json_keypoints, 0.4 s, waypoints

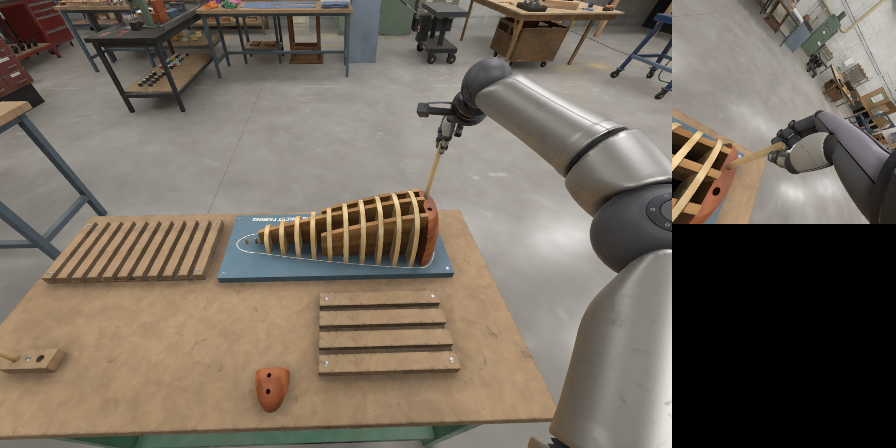R 678 -264 323, 5 1 -100, 96 -27 5, 3, tips 13 31 104, 20 49 105, 6 44 105, -9 36 47. Base. Camera 132 -5 649, 69 -2 -72, -3 -100 0
{"arm": {"points": [672.4, -265.1, 443.1, 667.3, -261.3, 322.7, 689.3, -267.4, 323.8], "thumb": [12.9, 31.4, 104.5], "index": [20.3, 49.4, 105.2], "middle": [5.5, 44.3, 105.0], "ring": [-9.0, 36.0, 47.4]}, "base": [0.0, 0.0, 0.000]}

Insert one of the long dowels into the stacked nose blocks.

{"arm": {"points": [671.1, -264.7, 430.9, 667.3, -261.2, 310.6, 686.5, -266.6, 311.5], "thumb": [14.8, 40.3, 101.6], "index": [18.4, 41.1, 102.3], "middle": [5.5, 42.3, 104.9], "ring": [-9.0, 36.0, 47.3]}}
